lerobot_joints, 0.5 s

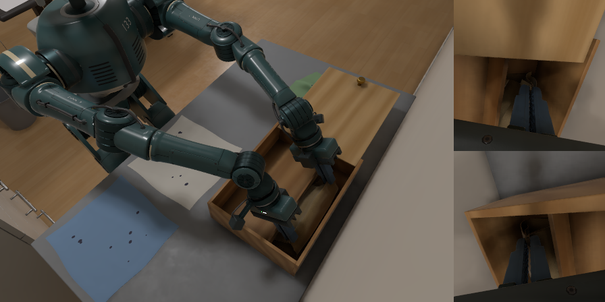R joints 92 -4 -116 21 -81 52 120, 758 -90 53, 57 0 -82, -82 0 -57, 6. L joints 91 -1 -104 25 -94 54 121, 758 99 55, 57 1 -82, 82 0 57, 3. Torso joints 257. Base. Camera 833 -355 739, -40 43 -80, 79 62 -6
{"right_j1.pos": 91.9, "right_j2.pos": -4.3, "right_j3.pos": -115.9, "right_j4.pos": 20.5, "right_j5.pos": -81.3, "right_j6.pos": 51.9, "right_j7.pos": 119.5, "right_grip.pos": 5, "left_j1.pos": 90.5, "left_j2.pos": -0.7, "left_j3.pos": -104.3, "left_j4.pos": 24.9, "left_j5.pos": -94.5, "left_j6.pos": 53.7, "left_j7.pos": 121.4, "left_grip.pos": 3, "t1.pos": 256.9, "forward.pos": 0.0, "left.pos": 0.0, "turn_left.pos": 0.0}

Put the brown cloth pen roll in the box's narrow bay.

{"right_j1.pos": 91.8, "right_j2.pos": -4.5, "right_j3.pos": -115.6, "right_j4.pos": 20.0, "right_j5.pos": -80.8, "right_j6.pos": 53.2, "right_j7.pos": 118.8, "right_grip.pos": 5, "left_j1.pos": 90.5, "left_j2.pos": -0.8, "left_j3.pos": -104.1, "left_j4.pos": 24.6, "left_j5.pos": -94.1, "left_j6.pos": 54.9, "left_j7.pos": 120.8, "left_grip.pos": 0, "t1.pos": 256.9, "forward.pos": 0.0, "left.pos": 0.0, "turn_left.pos": 0.0}
